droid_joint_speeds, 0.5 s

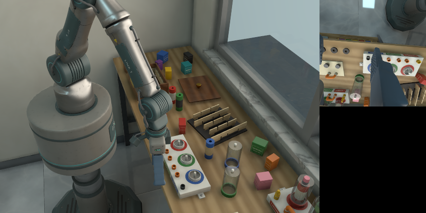R joints 48 27 120 0 33 -48, 337 -343 187, 0 0 -100, 0 100 0, 90. Torso joints 217. Base. Camera 293 -1067 1000, 6 78 -62, 100 -9 -1

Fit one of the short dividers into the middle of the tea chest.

[0.00, -0.01, 0.02, 0.00, -0.01, 0.00, 0.00, 0.000, 0.091, -0.108, -0.002]
